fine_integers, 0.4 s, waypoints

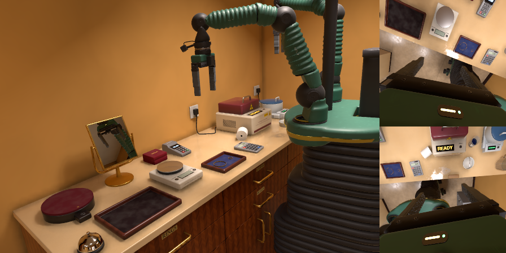R 333 -283 1404, 0 0 -100, 0 -100 0, 110. L 423 408 1301, 0 0 -100, 0 -100 0, 110. Base. Camera -193 1397 1492, 56 -78 -28, -82 -56 -9
33324,-28270,140397,31411,1,-16,11000,42259,40805,130080,31412,1,-14,11000,0,0,0

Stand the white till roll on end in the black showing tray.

33272,-28789,140270,31411,1,-16,11000,42296,40343,130277,31412,1,-14,11000,-1,1343,-279
